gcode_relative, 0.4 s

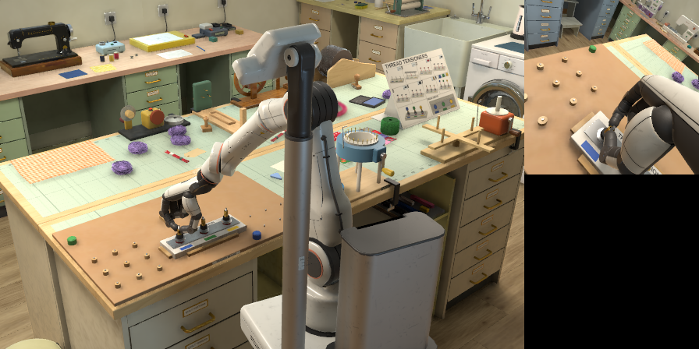R 544 227 67, -7 10 -99, 84 55 0, 0, tips 25 51 154, 26 80 156, 9 64 89, -15 61 79, -31 60 72. Base. Camera -973 645 1042, 81 -37 -45, -41 -91 0

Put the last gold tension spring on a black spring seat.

G91 G1 X-0.2 Y-1.8 Z24.8 A0.0 B0.0 C0.0 S4.0
M100 (thumb) -0.2 -6.4 1.0
M100 (index) -0.3 6.5 0.8
